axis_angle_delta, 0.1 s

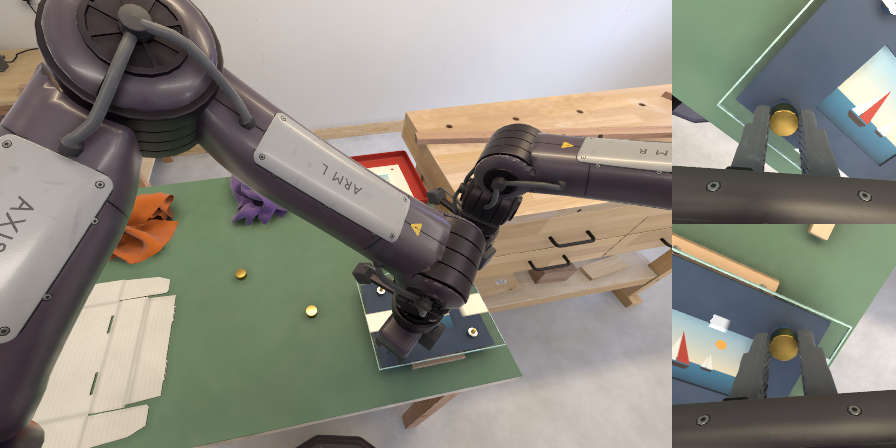R 466 -213 62, 0 0 -100, 67 -75 0, 22. L 325 -102 61, 0 0 -100, 78 -62 0, 22. Base. Head 2 50. Camera 132 1 603, 64 2 -77, 4 -100 0

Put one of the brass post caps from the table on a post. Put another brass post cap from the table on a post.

right position: 0.0 0.0 -0.2; rotation: 0.00 0.00 -1.00 30.0; gripper: 0.0
left position: -0.1 0.0 -0.2; rotation: 0.00 0.00 -1.00 30.0; gripper: 0.0
base: 0.0 0.0 0.0
